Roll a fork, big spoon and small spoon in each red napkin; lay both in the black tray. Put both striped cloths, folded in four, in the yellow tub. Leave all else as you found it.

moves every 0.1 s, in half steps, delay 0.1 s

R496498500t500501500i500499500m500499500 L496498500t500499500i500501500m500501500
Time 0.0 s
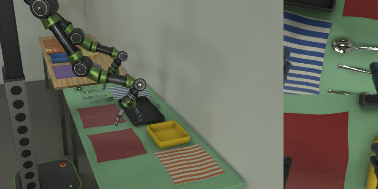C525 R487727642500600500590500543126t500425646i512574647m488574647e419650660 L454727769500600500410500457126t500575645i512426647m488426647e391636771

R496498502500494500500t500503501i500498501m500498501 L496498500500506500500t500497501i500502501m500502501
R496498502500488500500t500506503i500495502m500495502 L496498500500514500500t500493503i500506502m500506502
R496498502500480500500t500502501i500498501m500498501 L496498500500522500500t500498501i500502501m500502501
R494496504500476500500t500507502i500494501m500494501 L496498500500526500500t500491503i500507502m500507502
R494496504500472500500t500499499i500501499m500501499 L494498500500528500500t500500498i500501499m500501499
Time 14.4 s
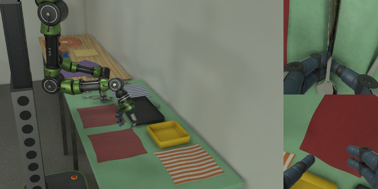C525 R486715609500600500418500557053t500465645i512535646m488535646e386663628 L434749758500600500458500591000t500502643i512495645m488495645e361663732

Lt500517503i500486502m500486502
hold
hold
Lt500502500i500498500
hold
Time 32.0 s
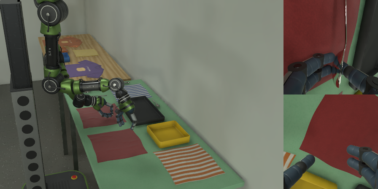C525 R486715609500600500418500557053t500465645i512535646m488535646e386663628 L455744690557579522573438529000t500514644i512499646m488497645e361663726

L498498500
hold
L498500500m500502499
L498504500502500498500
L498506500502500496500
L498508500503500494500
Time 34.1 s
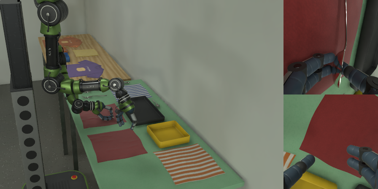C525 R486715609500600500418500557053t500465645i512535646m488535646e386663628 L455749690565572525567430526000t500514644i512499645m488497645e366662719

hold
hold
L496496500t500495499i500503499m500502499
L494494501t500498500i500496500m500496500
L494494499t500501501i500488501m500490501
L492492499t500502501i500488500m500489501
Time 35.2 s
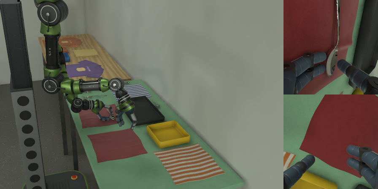C525 R486715609500600500418500557053t500465645i512535646m488535646e386663628 L454747690565572525567430526020t500520645i512482646m488482646e365662721

L492496501t500505500i500487501m500486501
L492496501t500505500i500487501m500486501
L492496501t500505500i500486501m500485501
L492498501
L492498499t500504500i500487500m500486500
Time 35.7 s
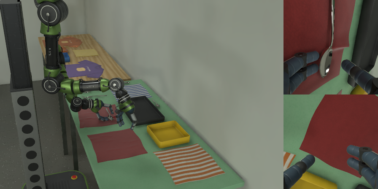C525 R486715609500600500418500557053t500465645i512535646m488535646e386663628 L453745689565572525567430526038t500527646i512472646m488471646e363663722

L490498499t500503500i500488500
L492498499
L492500501i500491501m500491501
Li500493501m500493502
Li500495502m500494502
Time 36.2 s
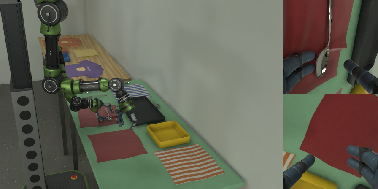C525 R486715609500600500418500557053t500465645i512535646m488535646e386663628 L453744689565572525567430526048t500531646i512466646m488466646e362663723

L496502502i500496502m500495502
Li500497502m500496502
Li500498501m500497501
L498492502498498500500t500499500i500500499m500499500
L498468504498496502500t500496499i500503499m500503499
L496452504496494504500t500498500i500504500m500504500
L496446504497492506500i500505500m500506500
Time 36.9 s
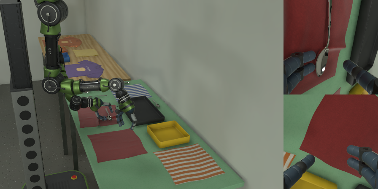C525 R486715609500600500418500557053t500465645i512535646m488535646e386663628 L452742689564573525567431527044t500528645i512467646m488467647e362663724

L495456507497490508500t500498500i500501500m500502500
L493468511497488508500t500493499i500503499m500504499
L491478517495486510500t500501500i500502500m500502500
L488484523495484512500m500501500
L485486531493480515500
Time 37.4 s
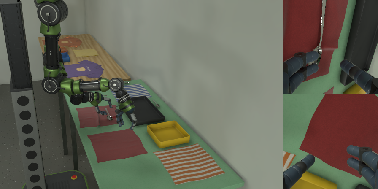C525 R486715609500600500418500557053t500465645i512535646m488535646e386663628 L451735691557577528569436534037t500526645i512472646m488472647e358663728

L479486540491476515500
L474486548489472515500
L469488559487468517500
L466488567486464519500
L463490576484460520500
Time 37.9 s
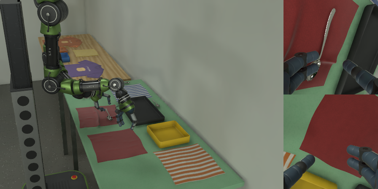C525 R486715609500600500418500557053t500465645i512535646m488535646e386663628 L447733700543585531568447550039t500529645i512472647m488472647e356663732

L459490582482458520500
L456492588481456518500
L456494590481456516500
L456496590481456516500
L456496590481456514500
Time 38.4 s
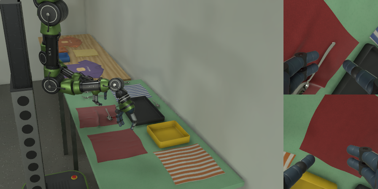C525 R486715609500600500418500557053t500465645i512535646m488535646e386663628 L439731717523593529556463574039t500529645i512472647m488472647e350663736

L458498588481456512500
L458500588479456510500
L460500588479456510500
L458502590479456508500
L460504590478456506500
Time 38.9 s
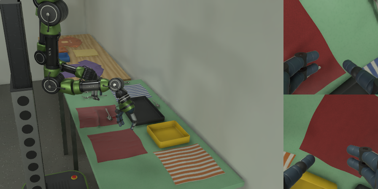C525 R486715609500600500418500557053t500465645i512535646m488535646e386663628 L431731734508598519533479592039t500529645i512472647m488472647e342662737

L460504588480458504500
L461506584482460504500
L463506580484462503500
L467508575486464501500
L468510569488466501500
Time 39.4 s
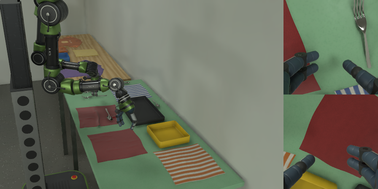C525 R486715609500600500418500557053t500465645i512535646m488535646e386663628 L424733751501600507507493600039t500529645i512472647m488472647e337661732

L470510565490468499500
L471510559492470499500
L473510555496472498500
L474512548498474500500
L478514544500476500500
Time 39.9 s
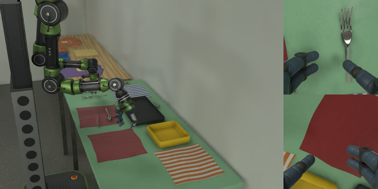C525 R486715609500600500418500557053t500465645i512535646m488535646e386663628 L418735763500600500486500599039t500529645i512472647m488472647e338661727

L479520540500478500500
L481532538500478500500
L483536530500482500500
hold
hold
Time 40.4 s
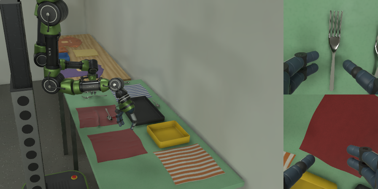C525 R486715609500600500418500557053t500465645i512535646m488535646e386663628 L415740771500600499471501596039t500529645i512472647m488472647e341662726

L496504502
hold
hold
hold
Lt500507502i500493502m500493502
Lt500522504i500483503m500483503
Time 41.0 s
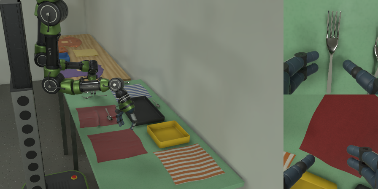C525 R486715609500600500418500557053t500465645i512535646m488535646e386663628 L414741771500600500470500595040t500529646i512472647m488472647e341662726

Lt500533503i500466502m500466502
Lt500536498i500465499m500465499
Lt500525496
Lt500514497i500486497m500486497
Lt500506498i500492498m500492498
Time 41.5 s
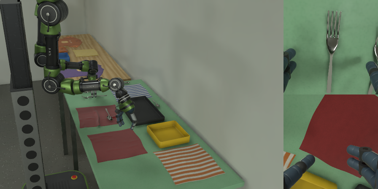C525 R486715609500600499418500557053t500465645i512535646m488535646e386663628 L414741771500600500470500595122t500572647i512432648m488432648e341662726

Lt500502499
Lt500498499i500501499m500501499
Lt500496502i500502501m500502501
Lt500498500i500502500m500502500
Lt500497501i500502501
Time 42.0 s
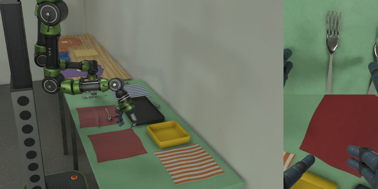C525 R486715609500600499418500557053t500465645i512535646m488535646e386663628 L414741771500600500470500595126t500573646i512428647m488428647e341662726

Lt500494501i500504501m500504501
Lt500499500i500499500m500499500
L500500500t500497501i500502501m500502501
Lt500502499i500498499m500498499
Lt500498500i500501500m500502500
L498500500t500495501i500504501m500504501
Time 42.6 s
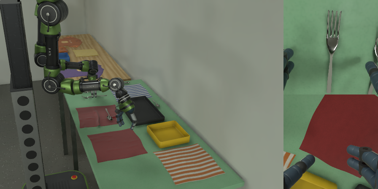C525 R486715609500600499418500557053t500465645i512535646m488535646e386663628 L415741771500600500470500595122t500569647i512430648m488430648e342662726

Lt500492502i500506502m500506502
Lt500503499i500498499m500498499
Lt500501499i500499499m500499499
Lt500506498i500498498m500498498
Lt500501500i500499500m500499500
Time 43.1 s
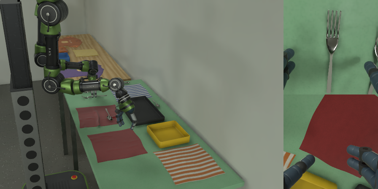C525 R486715609500600499418500557053t500465645i512535646m488535646e386663628 L415741771500600500470500595117t500567647i512432648m488432647e342662726

Lt500496501i500502501m500503501
L498502500t500501499i500499499m500499499
Lt500499500i500502500m500502500
Lt500496501i500504501m500504501
Lt500500499i500501499m500502499
L498498498t500501500i500499500m500499500
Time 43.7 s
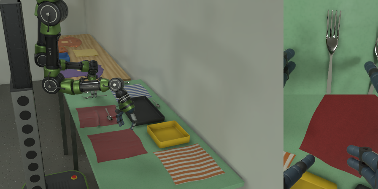C525 R486715609500600499418500557053t500465645i512535646m488535646e386663628 L415742771500600500470500595115t500566647i512433648m488434648e342662726

Lt500497500i500502500m500502500
Lt500498499i500503499m500502499
L498500500t500499499i500502499
Lt500502499i500498499m500499499
Lt500496501i500502501m500503501
Lt500500499i500501500m500501500
Lt500501500i500500499
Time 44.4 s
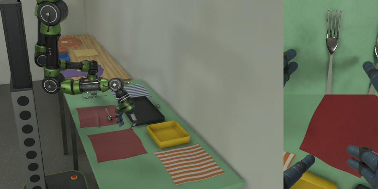C525 R486715609500600499418500557053t500465645i512535646m488535646e386663628 L415742771500600500470500595108t500562646i512437647m488438647e342662726

L498500498t500497500i500502500m500503500
Lt500498500i500502500m500502500
Lt500498500
L498500500t500495501i500505501m500504501
Lt500501500i500501500m500500499
Lt500501500i500499500m500499500
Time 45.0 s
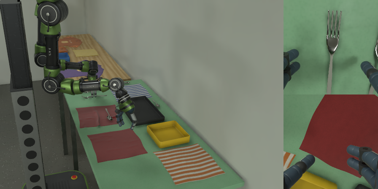C525 R486715609500600499418500557053t500465645i512535646m488535646e386663628 L414742771500600500470500595101t500559646i512440647m488441647e342662726

L498500500t500497500i500501500m500502500
Lt500499499i500502499m500502500
Lt500499500i500501500
Lt500496500i500504500m500505500
Lt500500499i500501500m500499500
L498500500t500500499m500501500
L498502500t500496500i500503500m500504500
Li500504500m500504500
Lt500497500i500504500
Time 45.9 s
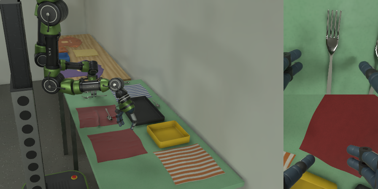C525 R486715609500600499418500557053t500465645i512535646m488535646e386663628 L414742771500600500470500595092t500555645i512445647m488446647e342662726

Lt500497500i500501500m500502500
L498500498t500493500i500504500m500505500
Lt500499500i500500499m500500499
Lt500496500i500504500m500503500
L498502500t500498500m500503500
Li500502500m500502500
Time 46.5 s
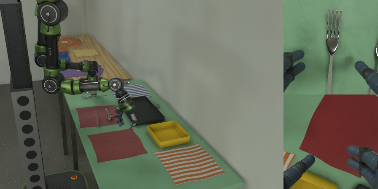C525 R486715609500600499418500557053t500465645i512535646m488535646e386663628 L414743771500600500470500595082t500549646i512449647m488450646e342662726

Lt500494500i500505500m500505500
Lt500499500i500501500m500501500
Lt500495500i500504500m500504500
Lt500500499i500503500
L498500498t500498500i500502500m500502500
L498502498t500494498i500504500m500505500
Lt500499498i500502499m500502499
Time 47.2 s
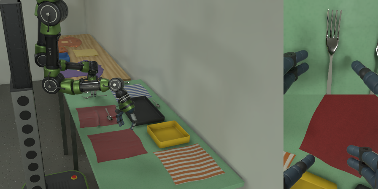C525 R486715609500600499418500557053t500465645i512535646m488535646e386663628 L415743771500600500470500595071t500544645i512455647m488456646e342662726

Lt500498500i500503500m500503500
Lt500502497i500503496m500501496
Lt500500499i500502500m500501500
Lt500496499i500503500m500502500
Lt500501500i500499500m500499500
Lt500498500i500502499m500502499
L498500500t500501497i500500497m500500497
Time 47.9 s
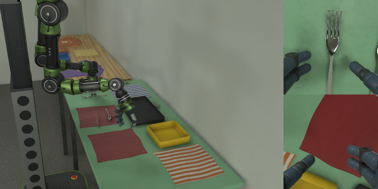C525 R486715609500600499418500557053t500465645i512535646m488535646e386663628 L414743771500600500470500595063t500540643i512460645m488460645e342662726

Lt500499499i500501500m500501500
Lt500496499i500503500m500502500
Lt500501500i500499500m500498500
Lt500499499i500501499m500501499
Lt500496499i500502499m500503499
Lt500494499i500504499m500505499
Lt500502497i500500495m500500495
Lt500503500i500498500m500497500
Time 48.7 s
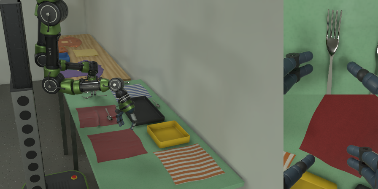C525 R486715609500600499418500557053t500465645i512535646m488535646e386663628 L414743771500600500470500595053t500534640i512464643m488465642e342662726

Lt500504498i500498497m500497497
Lt500500499i500499500m500499500
Lt500499496i500501496m500502496
L498500500t500499500i500500499m500501500
Lt500497499i500502499m500503499
Lt500500499i500499500m500499500
Lt500498498i500502499m500501499
Lt500496498i500504499m500503499
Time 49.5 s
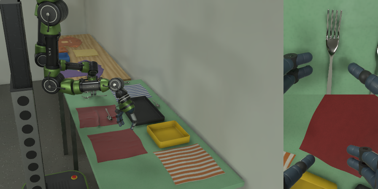C525 R486715609500600499418500557053t500465645i512535646m488535646e386663628 L414743771500600500470500595055t500536636i512463638m488464639e342662726

Lt500501498i500501496m500501496
Lt500501500i500499500m500499500
Lt500500496i500500496m500500496
L498500500t500500499i500500499m500499500
L498502500t500497499i500502499m500502499
Lt500500499i500499500m500500499
Lt500498499i500502499m500502499
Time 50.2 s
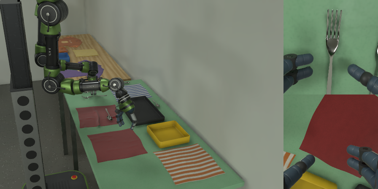C525 R486715609500600499418500557053t500465645i512535646m488535646e386663628 L414744771500600500470500595050t500533633i512466635m488466635e342662726

Lt500496498i500504499m500503499
Lt500501500i500499500m500499500
Lt500499499i500501499m500501499
Lt500502500i500498500m500499500
Lt500499499i500501500m500501500
L498500498t500502500i500499500m500499500
Lt500499499i500501499m500501499
Lt500497499i500503499m500502499
Lt500495498i500504499m500504499
